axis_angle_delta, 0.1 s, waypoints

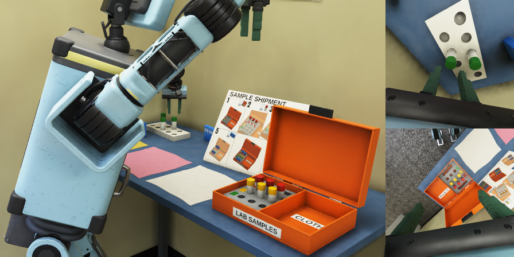R 429 -45 534, 0 0 -100, 0 100 0, 110. L 319 789 112, 3 26 -97, -99 12 0, 35. Base. Camera 93 -1263 636, 15 95 -28, 99 -15 2

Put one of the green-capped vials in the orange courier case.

right position: 0.0 0.0 0.0
left position: 0.0 0.0 -2.1
base: 0.0 0.0 0.0
